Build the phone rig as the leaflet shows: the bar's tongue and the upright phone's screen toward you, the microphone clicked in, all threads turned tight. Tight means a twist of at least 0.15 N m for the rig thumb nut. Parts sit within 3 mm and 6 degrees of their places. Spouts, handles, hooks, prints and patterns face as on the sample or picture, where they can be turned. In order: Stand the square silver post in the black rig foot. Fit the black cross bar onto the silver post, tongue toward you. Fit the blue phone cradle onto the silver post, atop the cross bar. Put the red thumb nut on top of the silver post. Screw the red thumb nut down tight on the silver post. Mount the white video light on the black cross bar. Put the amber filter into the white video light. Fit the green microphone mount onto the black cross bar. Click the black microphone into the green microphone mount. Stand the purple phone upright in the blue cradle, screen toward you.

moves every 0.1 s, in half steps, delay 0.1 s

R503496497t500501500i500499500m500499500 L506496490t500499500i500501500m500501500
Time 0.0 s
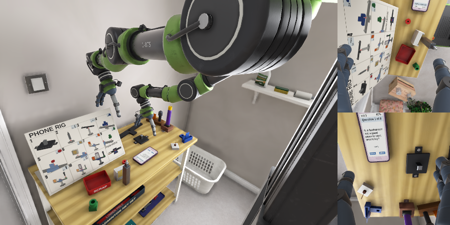C528 R485651477500600500419500559126t500425646i512574647m488574647e536565439 L440606443500600500581500441126t500575645i512426647m488426647e473521386

Rt500509500i500491500m500491500 L496498493501492506500t500491500i500509500m500509500
Rt500512500i500488500m500488500 L481502496501478514500t500488500i500512500m500512500
Rt500511499i500489499m500489499 L459508501502460528500t500489500i500511500m500511500
R501498496t500510499i500490499m500490499 L440512506503444538500t500489500i500511500m500511500
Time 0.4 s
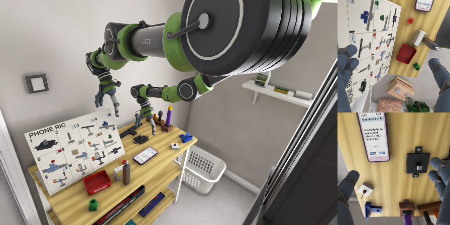C528 R485651477500600500419500559111t500435646i512563647m488563647e537565439 L438606444497600500584503446111t500565646i512436647m488436647e472518387

R498498490498490500500t500511500i500489500m500489500 L442512505502446536500t500489500i500511500m500511500
R491500479495472503500t500512500i500488500m500488500 L459506501502462526500t500489500i500511500m500511500
R491500478495468503500t500512500i500488500m500488500 Lt500489500i500511500m500511500
R494500481497474503500t500502500i500499500m500499500 Lt500489500i500511500m500511500
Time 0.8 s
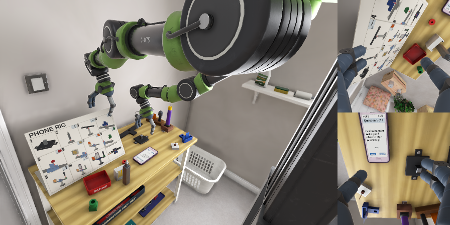C528 R484652476499600498414500551080t500451645i512548647m488548647e535565439 L429608445479598497593519470082t500550646i512451647m488451647e471516386

Rt500511500i500492500m500492500 Lt500489500i500511500m500511500
Rt500504500i500495500m500495500 Lt500489500i500511500m500511500
Rt500504500 Lt500489500i500512500m500512500
Rt500511499i500492500m500492500 Lt500488500i500512500m500512500
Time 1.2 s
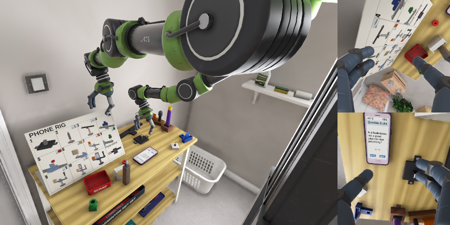C528 R483652475499600497411500545068t500457646i512542647m488542647e535565438 L429608445478598498593520471055t500537646i512464647m488464647e471516387

Rt500501500i500499500m500499500 Lt500498499i500501499m500501499
Rt500498500 Lt500488497i500509498m500509498
Lt500495500i500505500m500505500
R503496495
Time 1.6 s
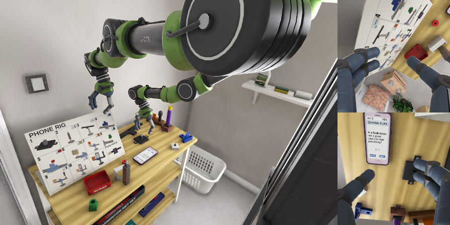C528 R483652475499600497411500545064t500459645i512540647m488540647e535565438 L429608445478598498593520471038t500527644i512472646m488472646e471516387

R505494495 Lt500494499i500504499m500504499
Lt500500501i500501500m500501500
Lt500501500
hold
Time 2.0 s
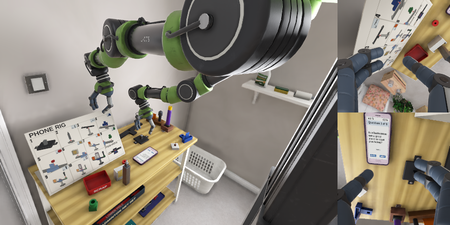C528 R483652474499600497411500545066t500458645i512541647m488541647e536565438 L429608445478598498593520471031t500524645i512475646m488475646e471516387

hold
hold
L498496490498494502500
L491496490497488505500
L481494488498482509500e508604473
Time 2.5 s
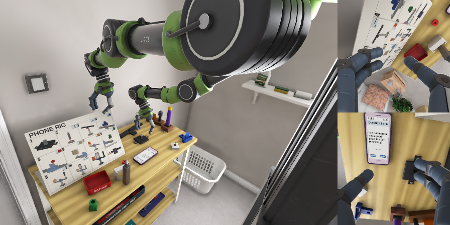C528 R483652474499600497411500545066t500458645i512541647m488541647e536566438 L428608445478597496594520473034t500526645i512475646m488475646e471517386

L476492485498478511500e515614468
R499498488498488500500 L474492477501476514500e516620461
R493498477494472499500 L473490473504472519500e514604462
R487500462490446500500 L471488472507472523500e519596459
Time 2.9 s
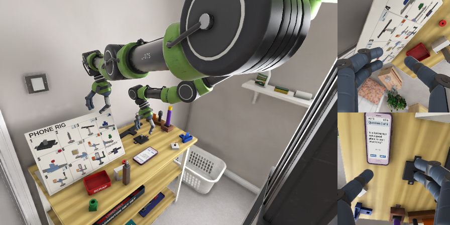C528 R483652474499600497410500543066t500458645i512541647m488541647e536566437 L424608444473596493595525482034t500526645i512475646m488475646e473531382

R480500449485424499500 L471486472512472526500e521592456
R477500436483408498500 L470482468517474529500
R477496427483400496500 L471478464519476530500
R480494421482396494500 L471472455522480532500
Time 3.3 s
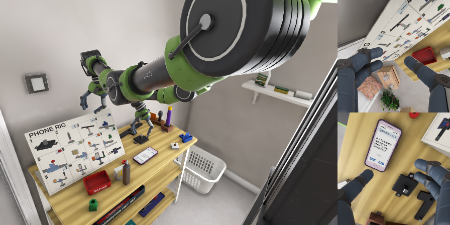C528 R479652465503599488400503499066t500458645i512541647m488541647e531564433 L418606439460592495592540500034t500526645i512475646m488475646e478551373

R483488416484394491500 L473468447524484532500
R486484411486392491500 L475460436526490533500
R487480409487392489500 L477454427528494533500
R489476408489392488500 L479446417530500534500
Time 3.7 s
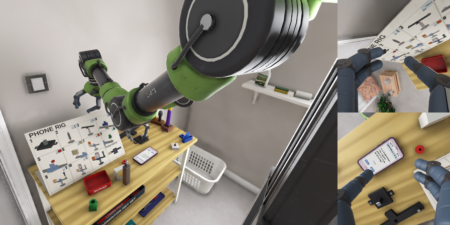C528 R476651454513598485413504451066t500458645i512541647m488541647e529566426 L414601432447585502585552511034t500526645i512475646m488475646e482562365

R491472408491392490500 L479440406531504536500
R493472407491392490500 L480434396533506538500
R495470407494394491500 L478426386534508541500
R495470407494394491500 L479424384534510541500
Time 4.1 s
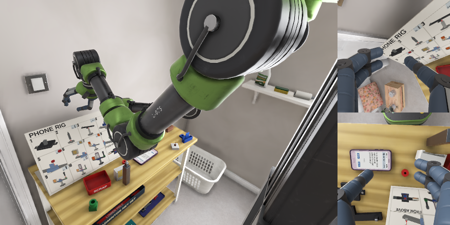C528 R474647440526596491454504411066t500458645i512541647m488541647e534572413 L410592418433572517574564520034t500526645i512475646m488475646e488575351

R495470407496394491500 L483426389532510540500
R494472409496392493500 L486436405526510535500
R494474411496392493500 L488448423521506528500
R492476413497392495500 L492464448515504521500
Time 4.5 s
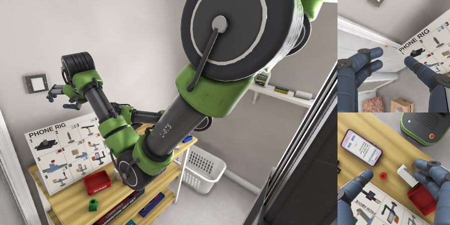C528 R473642424531595508517502401066t500458645i512541647m488541647e544580401 L406580401421552533561574529034t500526645i512475646m488475646e497585333

R493478415499394494500 L498478472
R494486421499398496500
R494494428499406496500
R495508444498424498500
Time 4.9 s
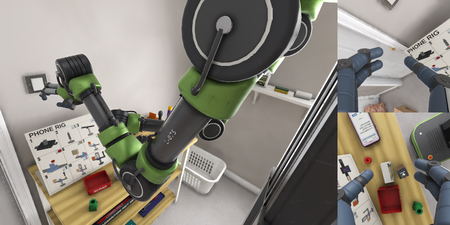C528 R471640413527594522561501421066t500458645i512541647m488541647e552584397 L405577397419546535557576531034t500526645i512475646m488475646e499586330

R498522464498450498500
R502528481498472500500
R502520491
hold
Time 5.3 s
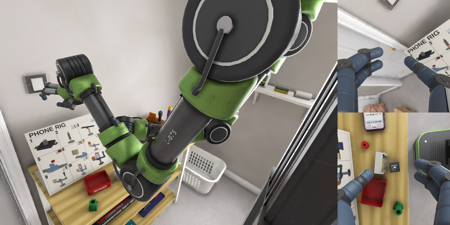C528 R470643407521594528581499441066t500458645i512541647m488541647e558587395 L405577397419546535557576531034t500526645i512475646m488475646e499586330

L502498500
hold
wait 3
R503500503 L504498501
L506496501
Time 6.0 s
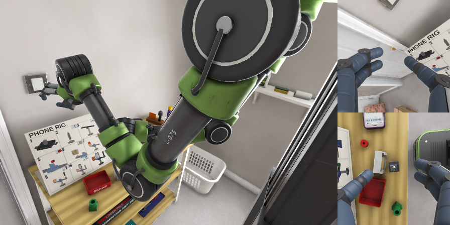C528 R470644407520594527581500442066t500458645i512541647m488541647e559587396 L405577397419546535557576531034t500526645i512475646m488475646e499586330

hold
R502500502
hold
hold
hold
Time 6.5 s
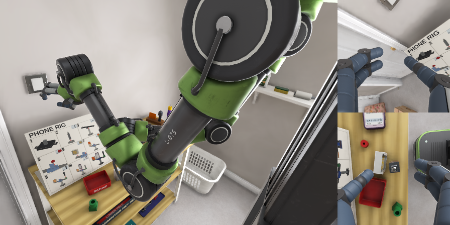C528 R470644408520594527581499442066t500458645i512541647m488541647e559587396 L405577397419546535557576531034t500526645i512475646m488475646e499586330

R502526500t500505500i500495500m500495500
R504554499t500512500i500488500m500488500
R504584499t500512500i500488500m500488500
R504598499t500512500i500488500m500488500
R504598499t500512500i500488500m500488500
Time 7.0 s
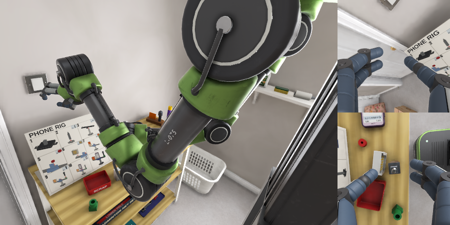C528 R470650408520594528581499442048t500467646i512532647m488532647e558586396 L405577397419546535557576531034t500526645i512475646m488475646e499586330

R504588499t500512500i500488500m500488500
R502566500t500512500i500488500m500488500
R502544500t500503499i500498499m500498499
R502526502t500510496i500493497m500493497
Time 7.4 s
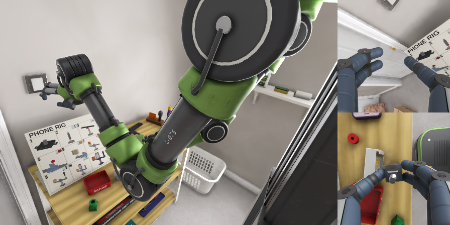C528 R470664408521594528581499442023t500480646i512519647m488519647e554585395 L405577397419546535557576531034t500526645i512475646m488475646e499586330

Rt500518491i500487494m500487494
Rt500522490i500483494m500483494
Rt500520491
Rt500521491i500483494m500483494
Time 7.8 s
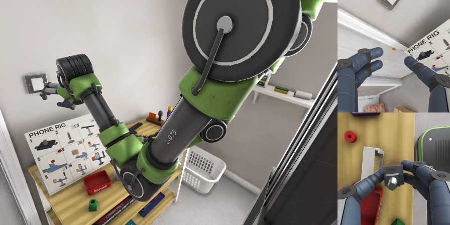C528 R470667408520594528581500442020t500482644i512519646m488519646e553584395 L405577397419546535557576531034t500526645i512475646m488475646e499586330

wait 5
R506494501
R506484499
R504468499
R502454500
R502460500 L504498499
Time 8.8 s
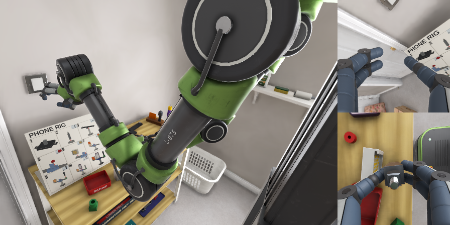C528 R470666408520594527581499442020t500482644i512519646m488519646e554585395 L405577397419546535557576531034t500526645i512475646m488475646e499586330

hold
hold
R502494500
hold
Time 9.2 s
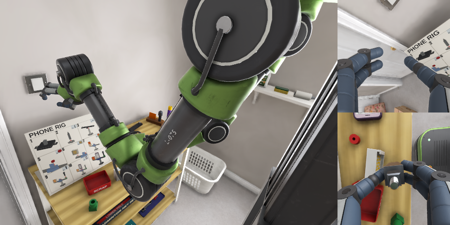C528 R470661408520594527581500442020t500482644i512519646m488519646e556586395 L405577397419546535557576531034t500526645i512475646m488475646e499586330

hold
R511492514499504486500
R522484532498510472500
R530476567501518461500
R529470598508522461500
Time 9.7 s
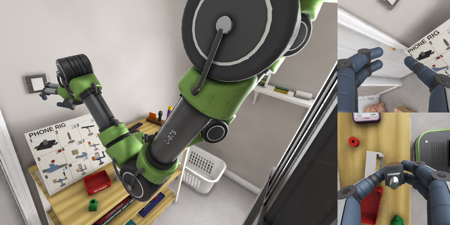C528 R472660410528592526579493440020t500482644i512519646m488519646e552584396 L405577397419546535557576531034t500526645i512475646m488475646e499586330

R509474613509522484500
R489484611507518511500
R477492589501514531500
R476498565498510535500
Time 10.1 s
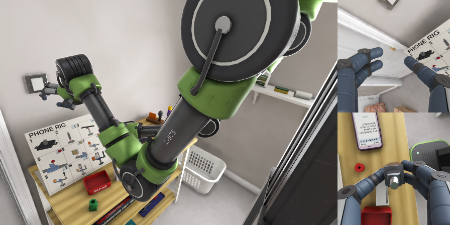C528 R473657426538589525571489431020t500482644i512519646m488519646e549583401 L405577397419546535557576531034t500526645i512475646m488475646e499586330

R484498537498506527500
hold
hold
hold
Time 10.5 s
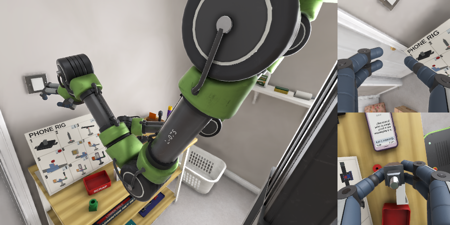C528 R470657432527594523570497429020t500482644i512519646m488519646e552584403 L406577397419546535557576531034t500526645i512475646m488475646e499586330

hold
hold
hold
B501494502
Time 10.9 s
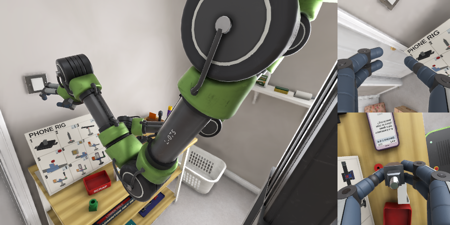C528 R470657433526594523570498429020t500482644i512519646m488519646e552584403 L405577397419546535557576531034t500526645i512475646m488475646e499586330

B504484506
B507472511
B510461515
B512451518
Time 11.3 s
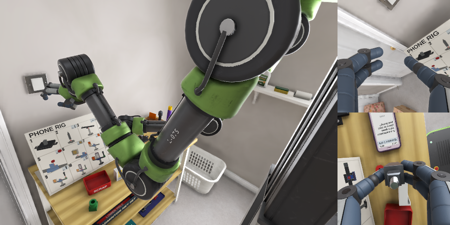C528 R471657437526594524572499430020t500482644i512519646m488519646e555584412 L407577400418546534556576533034t500526645i512475646m488475646e503586338

B514444521
B516439523
B517436525
B517434526
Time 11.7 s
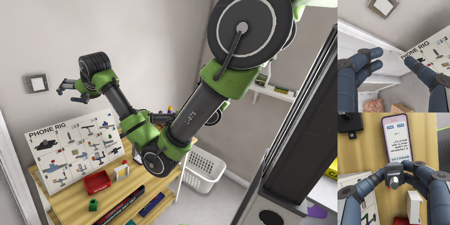C528 R475657455524594525576498435020t500482644i512519646m488519646e559584434 L413577414416546528554576536034t500526645i512475646m488475646e513586358

Rt500520492i500482493m500482493 B517435526
B516438524
B515443522
B512450519
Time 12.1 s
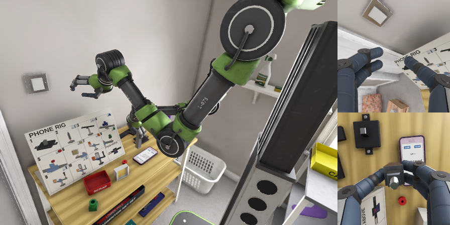C528 R476657471522594527580498440020t500482644i512519646m488519646e562584453 L417577426414546523552576540034t500526645i512475646m488475646e520586373

B510459516
B507469512
B505480507
hold
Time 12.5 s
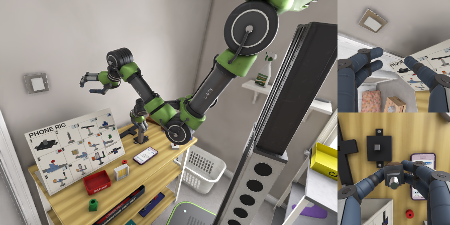C528 R477657484521594527583498444020t500482644i512519646m488519646e564584470 L421577437413546518550576542034t500526645i512475646m488475646e525586388

hold
hold
hold
hold
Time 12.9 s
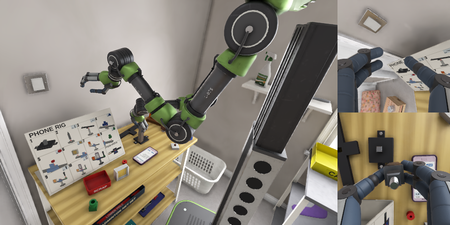C528 R477657484521594528583498444020t500482644i512519646m488519646e564584471 L421577436413546518550576542034t500526645i512475646m488475646e526586390

hold
hold
hold
hold
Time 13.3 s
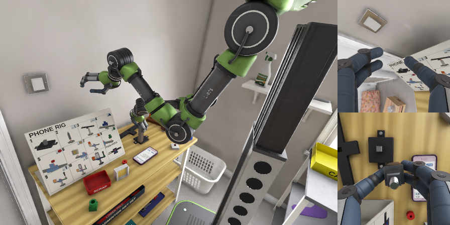C528 R477657485521594528583498444020t500482644i512519646m488519646e564584471 L421577437413546518550576542034t500526645i512475646m488475646e526586390

hold
R501482522498506498500
R501468547495512497500
R498460580497518497500
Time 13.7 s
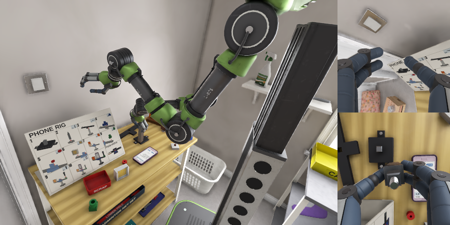C528 R477656486522594527582498443020t500482644i512519646m488519646e563584472 L421577437413546518550576542034t500526645i512475646m488475646e526586390

R499466595500518498500
R498488582502514500500
R500510555502510502500
R500518527
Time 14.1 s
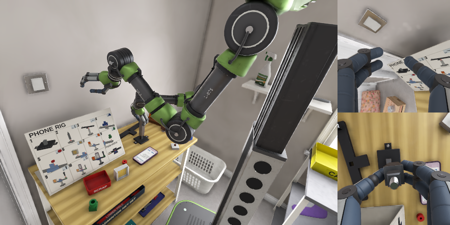C528 R477652499525594524577496436020t500482644i512519646m488519646e562584476 L421577437413546518550576542034t500526645i512475646m488475646e526586390

hold
hold
hold
hold
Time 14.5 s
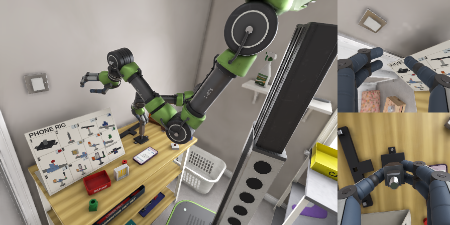C528 R477654501525594525576497435020t500482644i512519646m488519646e561583477 L421577437413546518550576542034t500526645i512475646m488475646e526586390

R502500502
R502502502
R502508502
R502510502
R502512502
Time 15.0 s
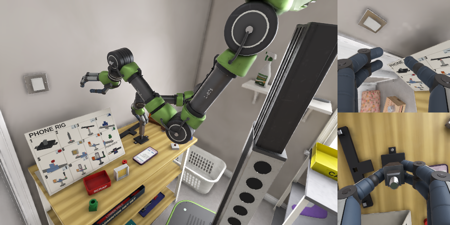C528 R477655501525594525576497435020t500482644i512519646m488519646e561583477 L421577437413546518550576542034t500526645i512475646m488475646e526586390

R502514502
R502514502
R502514500500498500500
R502514500
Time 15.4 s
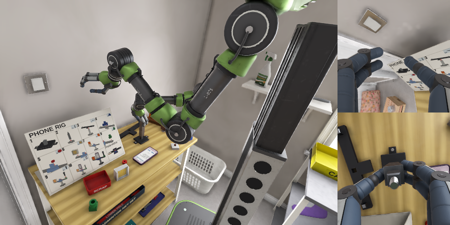C528 R477657501525594525576497435020t500482644i512519646m488519646e560583477 L421577437413546518550576542034t500526645i512475646m488475646e526586390

R502514500
R502514500
R502514500
R502512500
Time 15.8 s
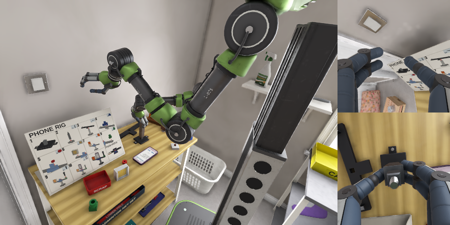C528 R477660501525594525576497435020t500482644i512519646m488519646e560583477 L421577437413546518550576542034t500526645i512475646m488475646e526586390

R502512500
R502512500
R502514500
R502514500
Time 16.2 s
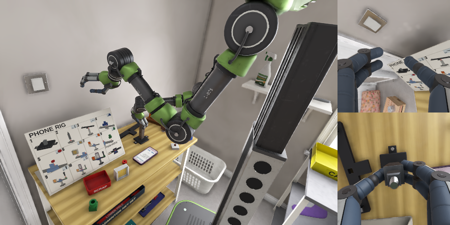C528 R476662501525594525576497435020t500482644i512519646m488519646e559582477 L421577437413546518550576542034t500526645i512475646m488475646e526586390

R502514500
hold
R504504501
hold
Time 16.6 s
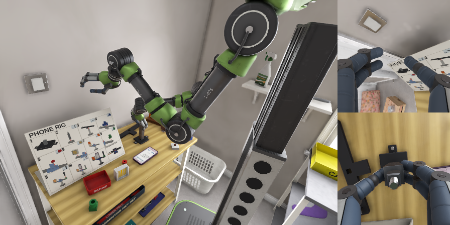C528 R476664501525594525576497435020t500482644i512519646m488519646e557582477 L421577437413546518550576542034t500526645i512475646m488475646e526586390

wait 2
Rt500510497i500490497m500490497
R504500501t500499500i500499500m500499500
R504498501t500499500i500501500m500501500
R504492501t500498500i500503500m500503500
R502476502t500497500i500504500m500504500
